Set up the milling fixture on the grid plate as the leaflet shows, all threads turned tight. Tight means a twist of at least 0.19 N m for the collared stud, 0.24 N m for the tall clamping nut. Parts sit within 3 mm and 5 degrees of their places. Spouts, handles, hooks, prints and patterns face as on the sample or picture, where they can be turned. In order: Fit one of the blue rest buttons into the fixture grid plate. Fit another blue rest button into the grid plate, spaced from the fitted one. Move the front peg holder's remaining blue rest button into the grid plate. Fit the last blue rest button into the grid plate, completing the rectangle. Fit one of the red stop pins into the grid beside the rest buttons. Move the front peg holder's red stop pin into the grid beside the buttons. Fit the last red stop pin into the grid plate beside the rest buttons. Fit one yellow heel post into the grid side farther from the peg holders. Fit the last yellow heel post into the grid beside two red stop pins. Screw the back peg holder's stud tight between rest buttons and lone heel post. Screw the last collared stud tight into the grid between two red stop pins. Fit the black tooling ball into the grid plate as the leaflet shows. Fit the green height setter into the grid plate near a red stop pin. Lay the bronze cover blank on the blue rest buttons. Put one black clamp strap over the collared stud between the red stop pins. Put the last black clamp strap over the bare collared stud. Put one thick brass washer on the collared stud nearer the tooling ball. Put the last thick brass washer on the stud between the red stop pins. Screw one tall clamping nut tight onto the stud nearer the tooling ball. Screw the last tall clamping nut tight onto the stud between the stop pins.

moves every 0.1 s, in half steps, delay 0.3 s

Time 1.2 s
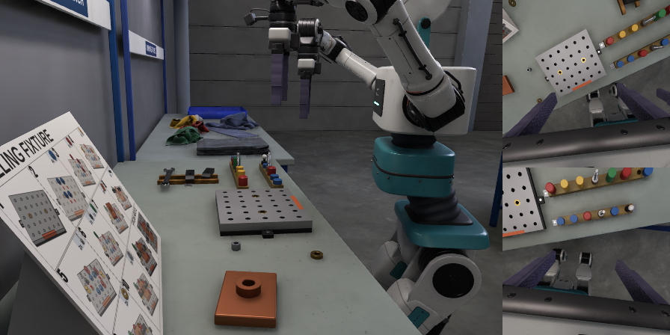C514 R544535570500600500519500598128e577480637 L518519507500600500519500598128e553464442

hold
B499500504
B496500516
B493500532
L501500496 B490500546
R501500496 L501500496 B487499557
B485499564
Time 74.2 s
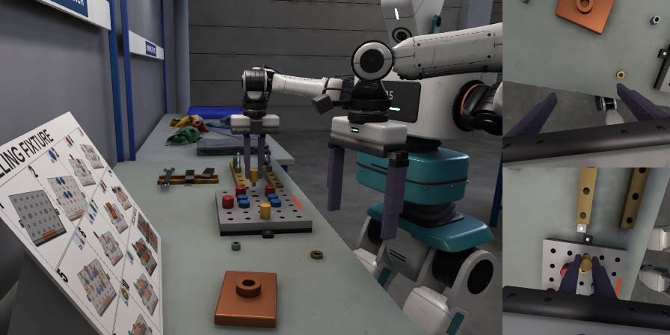C514 R503574519500600500599500513023e509508594 L547562410500600500457500590128e619486391

hold
hold
R499502502
R499506502
R499512502
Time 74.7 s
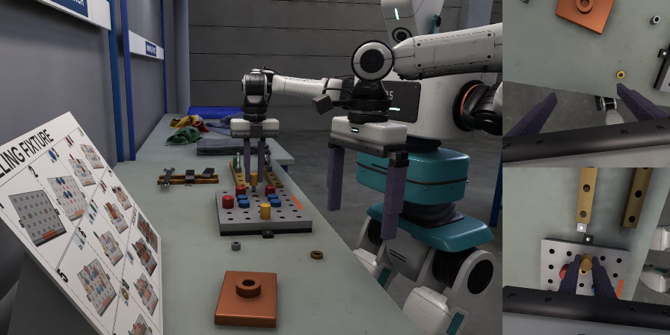C514 R503576519500600500599500513023e509509594 L547562410500600500457500590128e619486391

R500516500
R502518501
R502520501
R500522500
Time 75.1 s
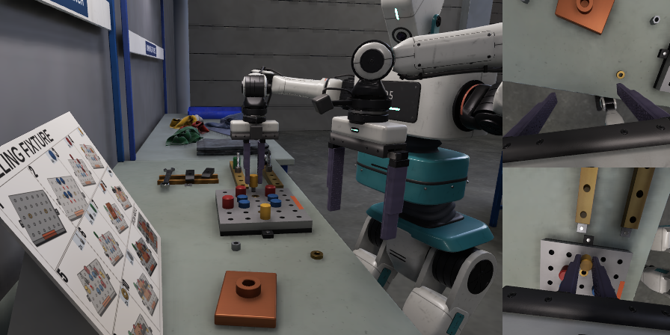C514 R503578520500600500599500513023e509510594 L547562410500600500457500590128e619486391

R500520500
R500508500
R499502502
R500500500
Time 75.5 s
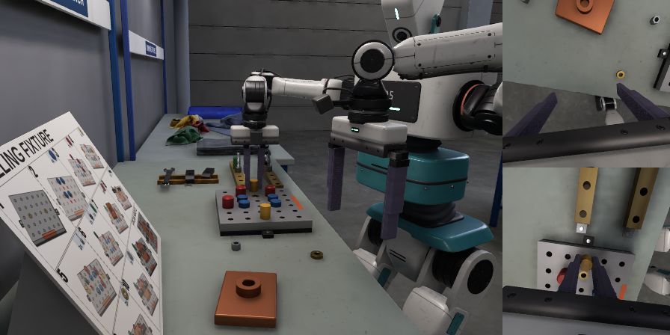C514 R503581520500600500599500513023e509512594 L547562410500600500457500590128e619486391

hold
hold
R500502500500500500511
hold
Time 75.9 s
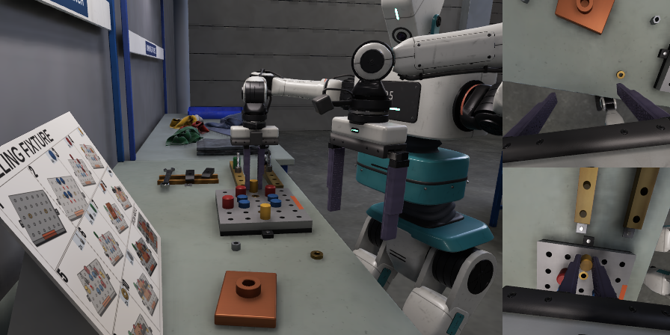C514 R503581520500600500599500513023e509512594 L547562410500600500457500590128e619486391

hold
hold
hold
hold
hold
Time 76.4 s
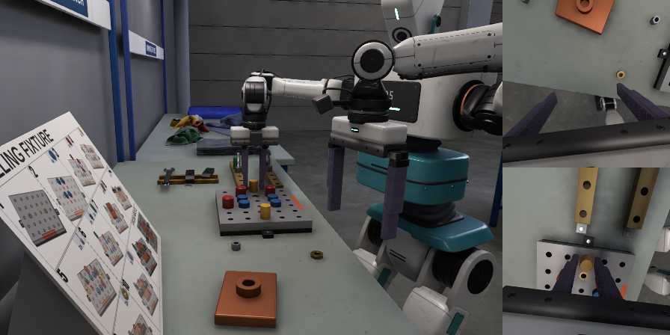C514 R503582520500600500599500513034e509512594 L547562410500600500457500590128e619486391

hold
R500480500
R499460502
R498446506500496500500
R497438514500490500489
R491438539500476500500
R487444569500456500500
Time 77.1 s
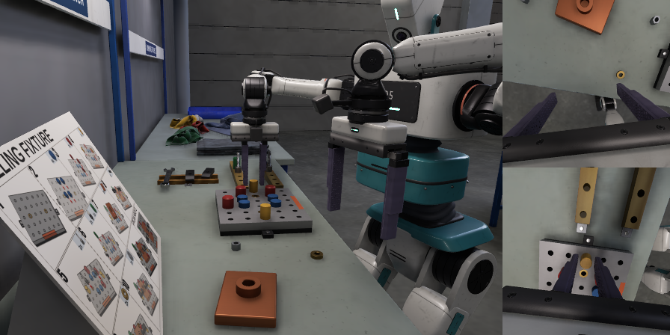C514 R503577520500600500599500513034e509510595 L547562410500600500457500590128e619486391

R481450593500440500500e538494574
R478458607502432501500e547498579
R477468611502428501500e551510579
R476476612501426498500e552518571
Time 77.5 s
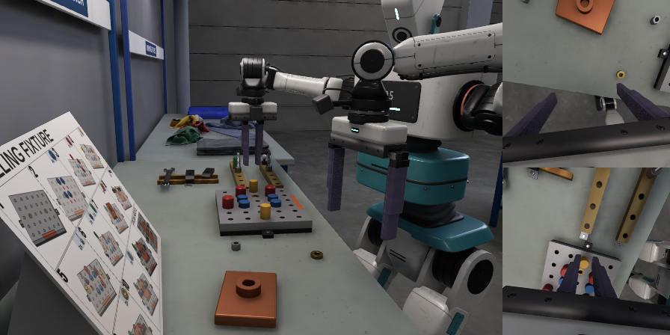C514 R501564528500600499595500532023e513507602 L547562410500600500457500590128e619486391

R476486614503426499500e557518568
R478496615502426501500
R480510603502432501500
R481526586502442501500
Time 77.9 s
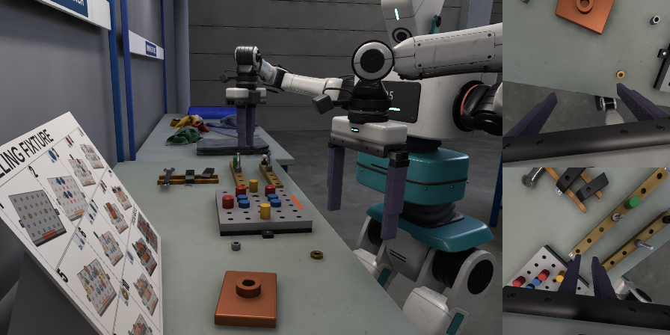C514 R496556553500600499564501576023e524508620 L547562410500600500457500590128e619486391

R486546561502460501500
R492560535502476501500
R497566516
R499562504502498501500
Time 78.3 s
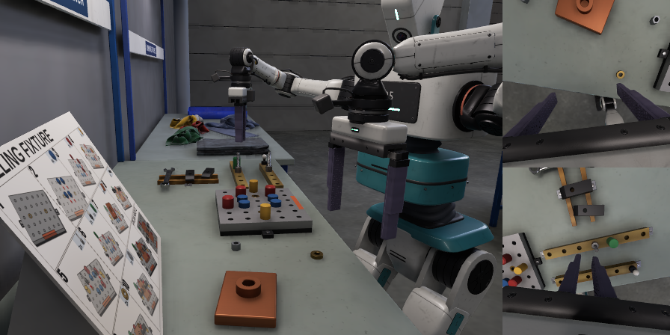C514 R491558575500600499519501598023e536513632 L547562410500600500457500590128e619486391

R500548500
R500532500
R500516500500500500500
hold
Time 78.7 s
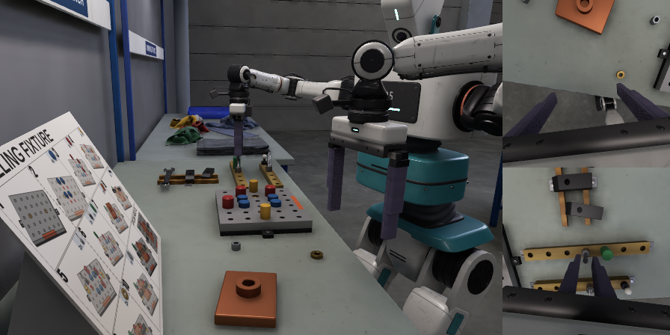C514 R490573580500600500508500600023e541516635 L547562410500600500457500590128e619486391

hold
hold
R498500499500500500476
hold
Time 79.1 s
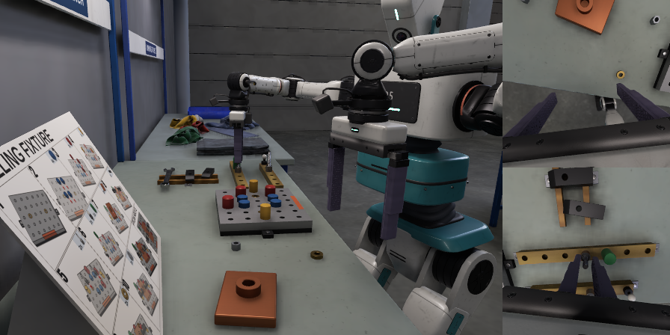C514 R490576580500600500508500600023e541516635 L547562410500600500457500590128e619486391

hold
hold
hold
hold
R500496500
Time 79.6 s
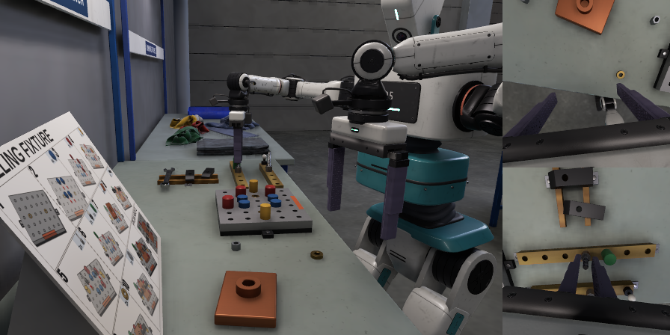C514 R490576580500600500508500600015e541516635 L547562410500600500457500590128e619486391

R500482500
R501464498500498500500
R505454480500492500500
R507454454500484500500
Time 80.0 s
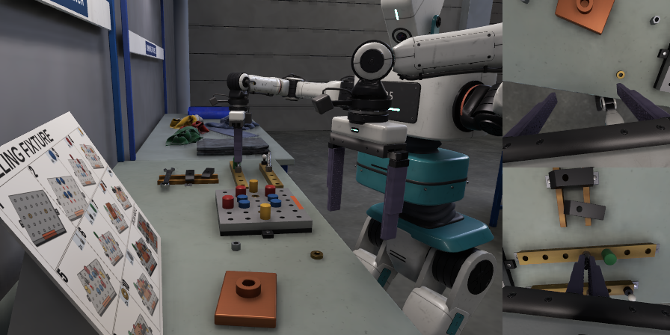C514 R490576580500600500508500600008e541516635 L547562410500600500457500590128e619486391

R511460424500472500500
R517468400500462500500e444474453
R521476389500456500500
R521482384500454500500
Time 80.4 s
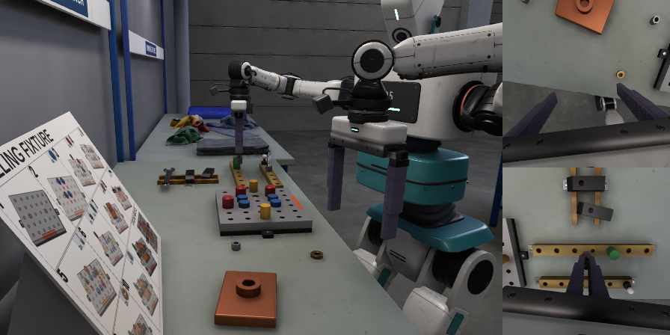C514 R491566573500600500499500600008e537515632 L547562410500600500457500590128e619486391

R521490383498454499500
R519494382498456499500
R521496383498456499500
R522500381498456499500e455482404
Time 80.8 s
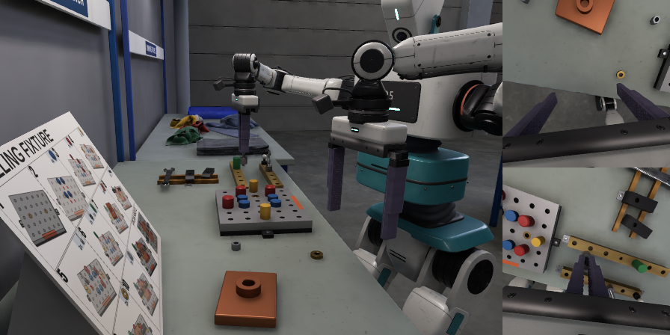C514 R495561548500600501465499594008e523509619 L547562410500600500457500590128e619486391

R521502383497456501500
R519504382499454502500
R519508382500454500500
R521512384498456499500
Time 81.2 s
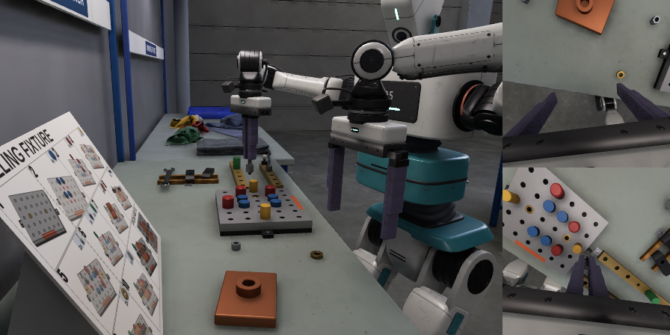C514 R501561519500600500432500574008e509505592 L547562410500600500457500590128e619486391

R520516393497458501500
R517518402497462501500e502502408
R513522420497470501500e506504428
R508524439497478501500
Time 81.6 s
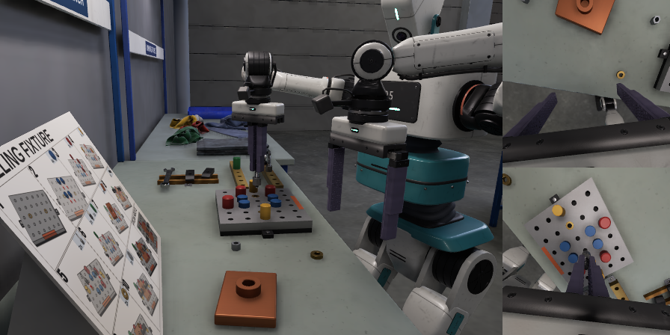C514 R505563496501600501413500550008e505505573 L547562410500600500457500590128e619486391

R505526466498486499500
R501522485500494500500
R499512496
hold
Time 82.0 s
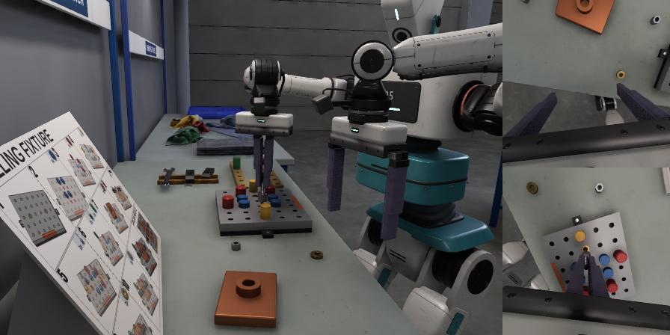C514 R508568480500600500405500530008e506507555 L547562410500600500457500590128e619486391

R500500500
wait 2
R499500502
R497502501
R497506501
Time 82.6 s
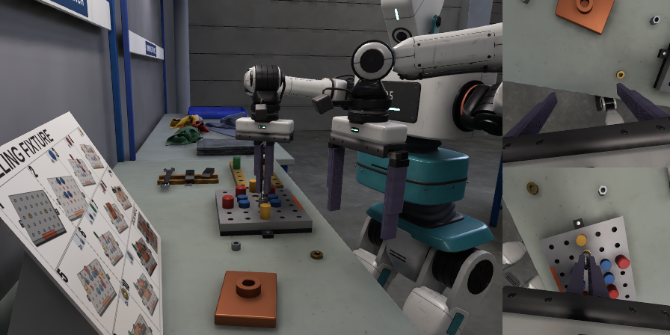C514 R508571479500600500404500529008e507508553 L547562410500600500457500590128e619486391

R500508500
R500508500
R500506500
R497506501
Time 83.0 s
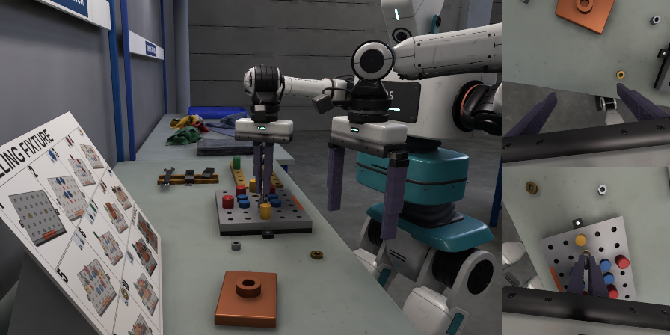C514 R508572479500600500404500529008e507509553 L547562410500600500457500590128e619486391

hold
hold
R497506501500548500500
R497506501500596500500
R497506501500614500500
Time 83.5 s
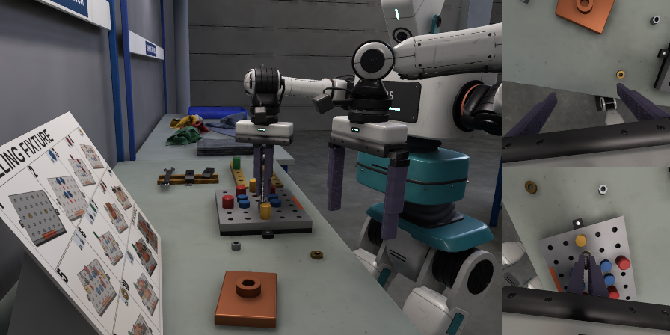C514 R508573479500600500404500529008e507509553 L547562410500600500457500590128e619486391

R497504501499616502500
R497504501499616502500
R497504501500616500500e501490504
R497504501500614500500
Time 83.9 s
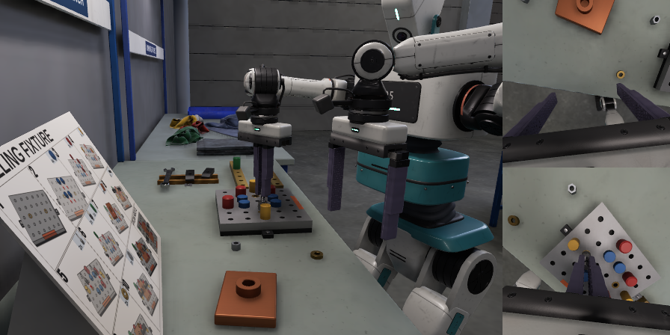C514 R508573479500600500435500576008e507509553 L547562410500600500457500590128e619486391

R497504501499614502500
R497504501500616500500
R497504501500616500500
R497504501502616501500
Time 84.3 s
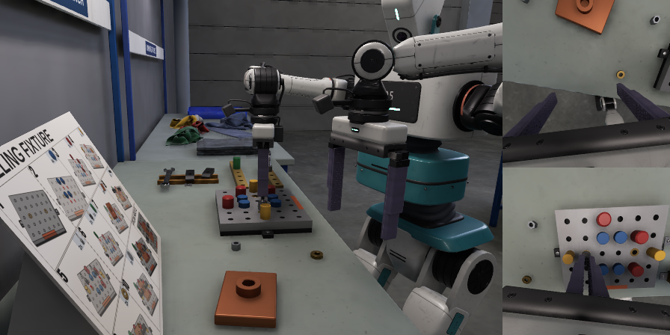C514 R508573479500600500527500596008e507507554 L547562410500600500457500590128e619486391

R497504501502616501500e503486499
R497504501502614501500
R497502501502614501500
R497502501502616501500
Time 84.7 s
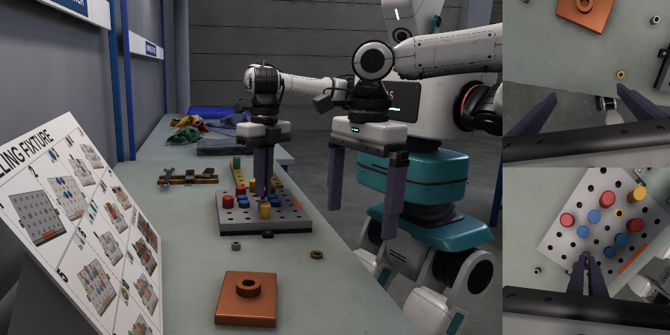C514 R508573479500600500586500550008e507506554 L547562410500600500457500590128e619486391

R497502501502616501500
R497502501500616500500
R497502501500616500500
R497502501500616500500e504484495
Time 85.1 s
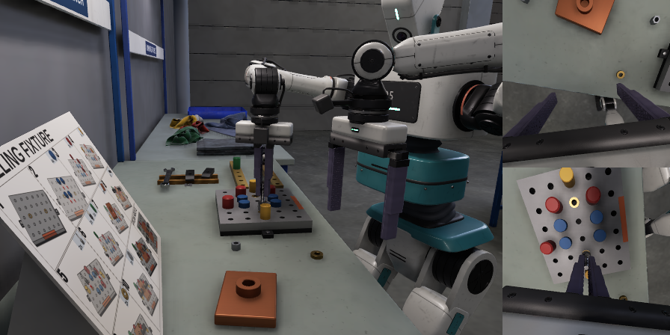C514 R508573479500600500594500466008e507503554 L547562410500600500457500590128e619486391

R497502501500614500500
R497502501500614500500
R497502501500614500500
R497500501500616500500
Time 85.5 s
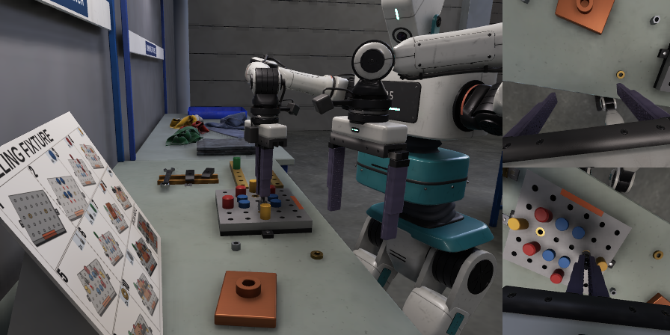C514 R508573479500600500534500406008e508501554 L547562410500600500457500590128e619486391

R497500501500616500500
R497500501500614500500e507478498
R497502501500606500510
R497500501500566500500
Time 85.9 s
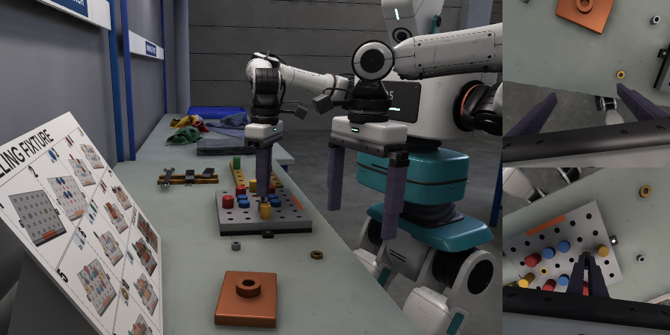C514 R508573479500600500450500414008e509498553 L547562410500600500457500590128e619486391

R497500501500524500500
hold
hold
hold
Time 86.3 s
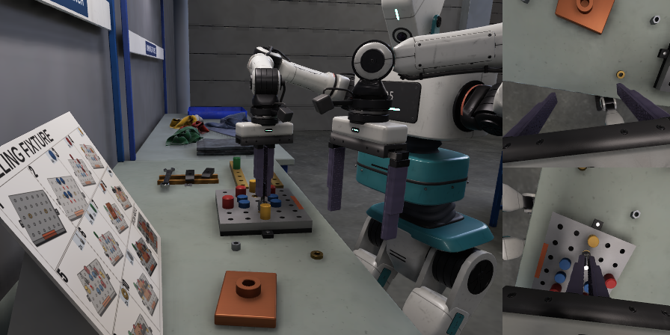C514 R508573479500600500405500467008e510495553 L547562410500600500457500590128e619486391

R502502501500492500500
R502502501500450500500
R500500500500406500500
R500500500500388500500
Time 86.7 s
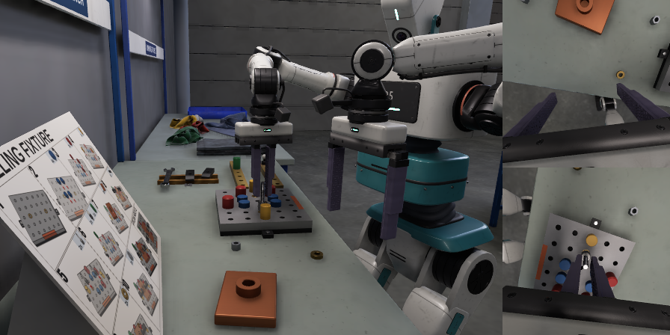C514 R508573479500600500405500470018e510494553 L547562410500600500457500590128e619486391

R500500500500386500500
R500500500501384498500
R498500499500384500500
R500500500500384500500
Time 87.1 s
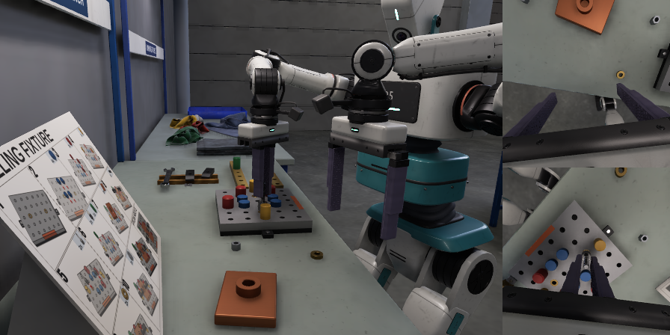C514 R508573479500600500438500421018e509497553 L547562410500600500457500590128e619486391

R502500501500384500500
R500500500500384500500
R500500500500384500500e498508499
R499500497500384500500
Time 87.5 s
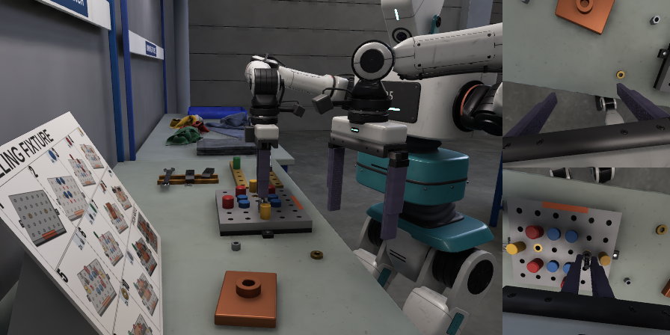C514 R508573479500600500522500402018e508501554 L547562410500600500457500590128e619486391

R500500500500384500500
R502500501500384500500
R500500500500384500500
R500500500500386500500
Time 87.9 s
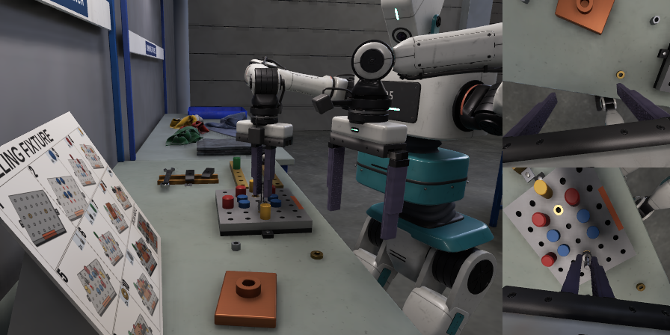C514 R508573479500600500590500456018e507503554 L547562410500600500457500590128e619486391

R500500500501386498500
R500502500501384498500e500502500
R500500500500384500500
R500498500500384500500
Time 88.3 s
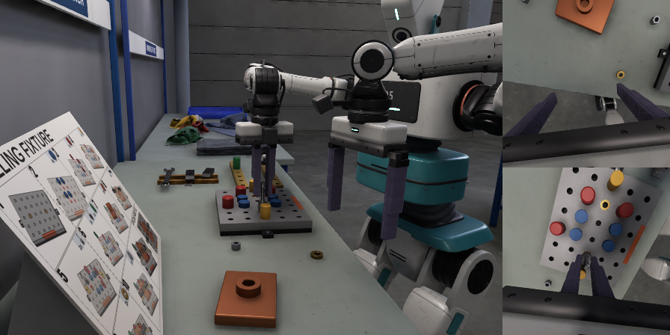C514 R508573479500600500591501542018e507506554 L547562410500600500457500590128e619486391

R500500500500384500500
R501502498500384500500
R500502500500384500500
R500500500500384500500
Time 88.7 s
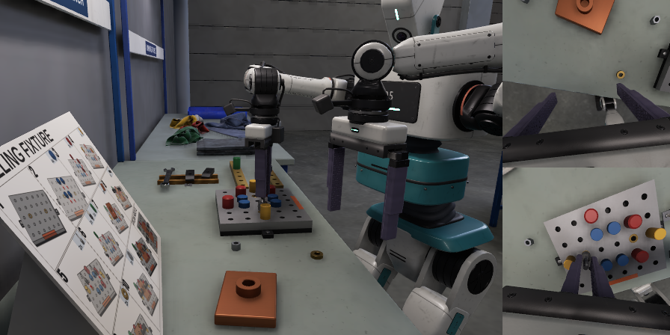C514 R508573479500600500525500597018e507507554 L547562410500600500457500590128e619486391

R500500500500384500500
R500500500500384500500
R500500500500392500481
R500500500500434500500
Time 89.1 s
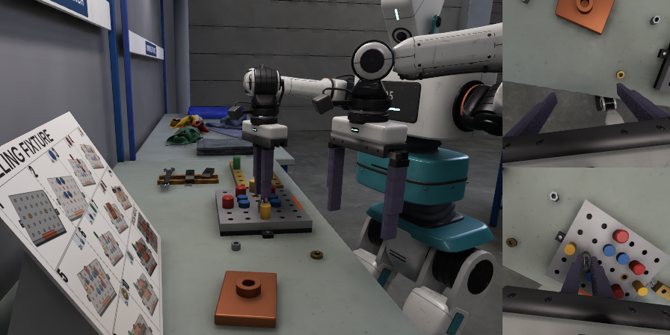C514 R508573479500600500432500573018e506509554 L547562410500600500457500590128e619486391

R500500500500478500500
hold
hold
hold
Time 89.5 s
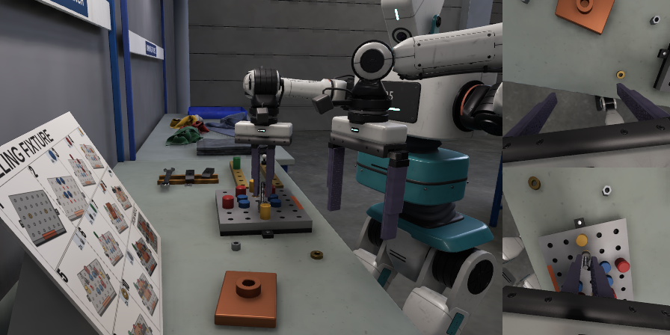C514 R508573479500600500402500520018e506510554 L547562410500600500457500590128e619486391

hold
hold
R497500501500550500500e501490498
R497500501500600500500
R497500501500616500500
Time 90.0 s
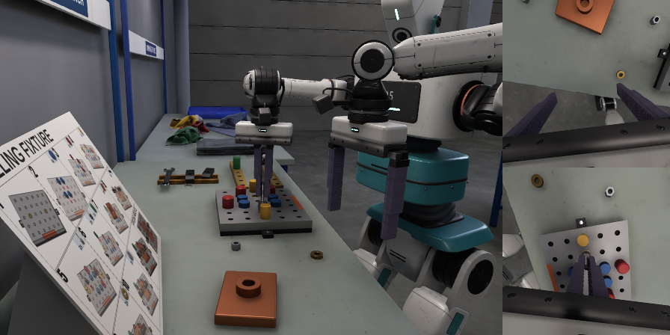C514 R508573479500600500402500518008e506510554 L547562410500600500457500590128e619486391

R497500501500616500500
R497500501500616500500
R497500501500618500500
R497500501500618500500
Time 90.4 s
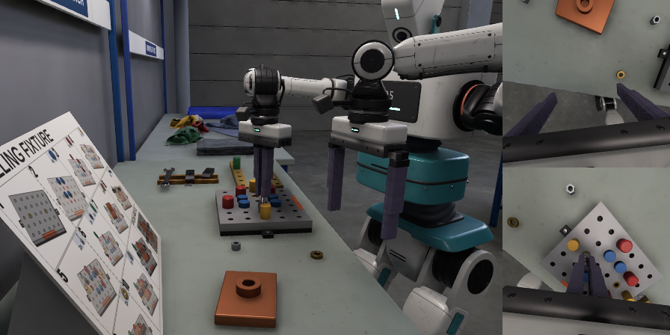C514 R508573479500600500437500577008e506509554 L547562410500600500457500590128e619486391

R497500501500618500500e501488503
R497500501500618500500
R497500501500618500500
R497500501500618500500
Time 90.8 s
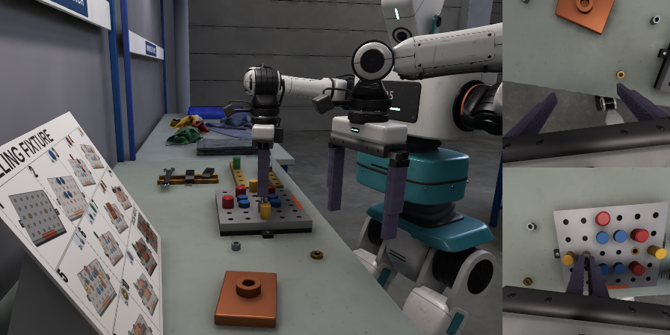C514 R508573479500600500520500598008e507508554 L547562410500600500457500590128e619486391

R497500501500618500500
R497500501500616500500
R497500501500616500500e503484499
R497500501500618500500
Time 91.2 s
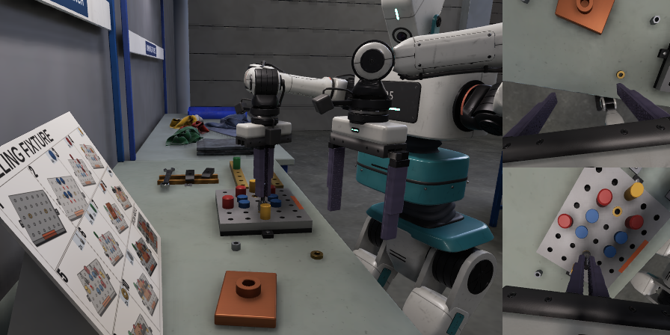C514 R508573479500600500589500546008e507506554 L547562410500600500457500590128e619486391

R497500501500618500500
R497500501500618500500
R497500501500618500500
R497500501500618500500
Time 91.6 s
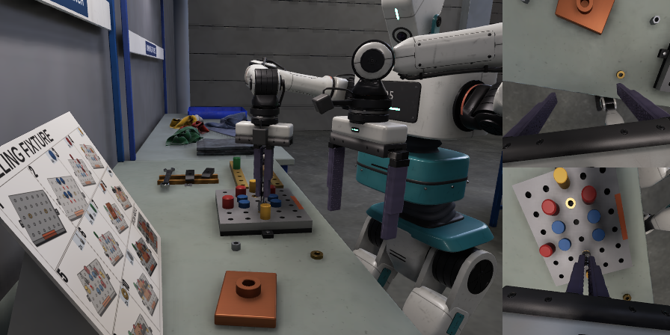C514 R508573479500600500592500460008e507503554 L547562410500600500457500590128e619486391

R497500501500618500500
R497500501500618500500
R497500501500618500500e505480498
R497500501500618500500
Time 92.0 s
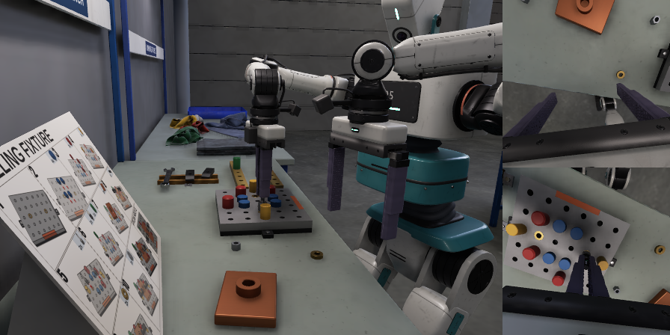C514 R508573479500600500526500404008e508501554 L547562410500600500457500590128e619486391

R497500501500618500500
R497500501500616500500
R497500501500608500510
R497500501500568500500
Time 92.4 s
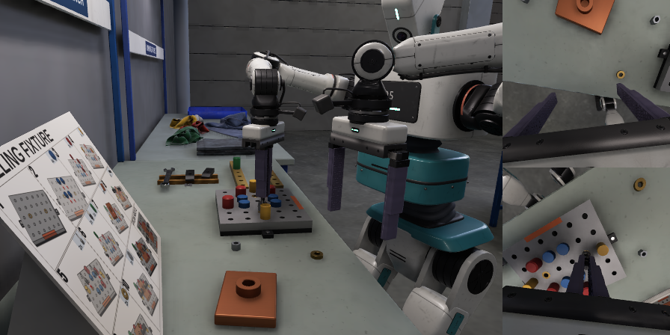C514 R508573479500600500441500419008e509498553 L547562410500600500457500590128e619486391

R497500501500526500500
hold
hold
hold
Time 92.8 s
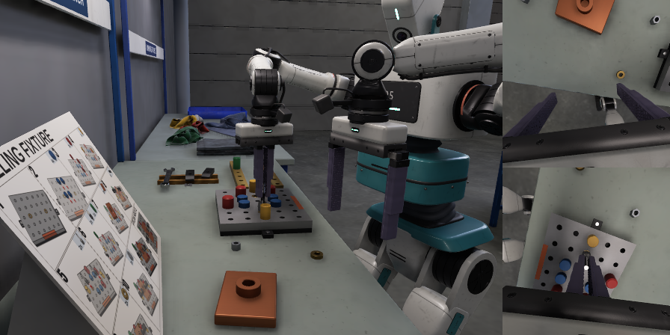C514 R508573479500600500405500469010e509496553 L547562410500600500457500590128e619486391

R503500499500492500500
R503500499500450500500
R500500500500406500500
R498500499500388500500
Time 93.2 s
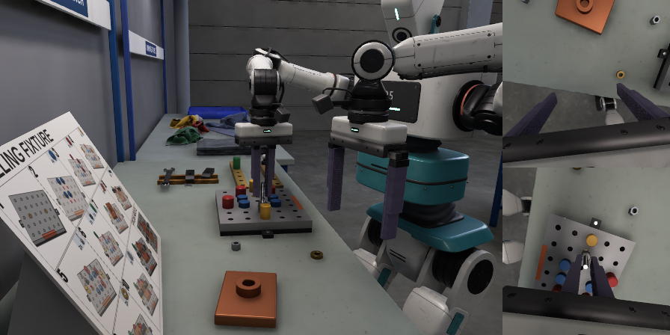C514 R508573479500600500405500469018e509496553 L547562410500600500457500590128e619486391

R500500500500384500500
R500500500500384500500
R500500500500384500500
R500500500500384500500e498508499
